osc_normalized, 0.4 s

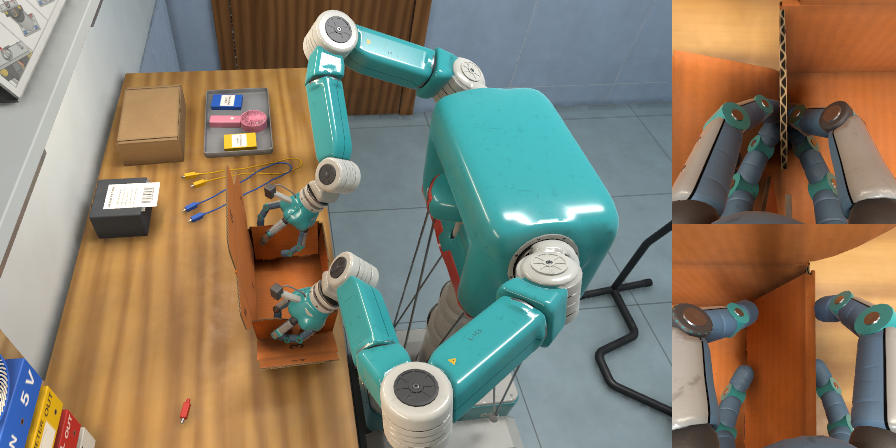R 489 -36 61, 65 2 -76, -52 -72 -46, 54, tips 0 -32 123, 35 0 124, 0 35 124, -44 0 124. L 488 179 24, 64 1 -77, 55 -70 46, 0, tips 0 6 121, 8 0 122, 0 -8 122, -7 0 122. Base. Camera 474 725 958, -11 -65 -75, -99 12 3

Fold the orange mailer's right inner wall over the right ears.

[0.000, 0.000, 0.000, 0.000, 0.000, 0.000, 0.38, 0.000, 0.000, 0.000, -0.006, 0.000, -0.006, 0.000, -0.007, -0.005, 0.016, 0.000, 0.000, 0.000, 0.000, 0.000, 0.000, 0.000, 0.000, 1.00, 0.000, 0.000, 0.000, 0.000, 0.000, 0.000, 0.000, 0.000, 0.000, 0.000, 0.000, 0.000, 0.000, 0.000, 0.000]
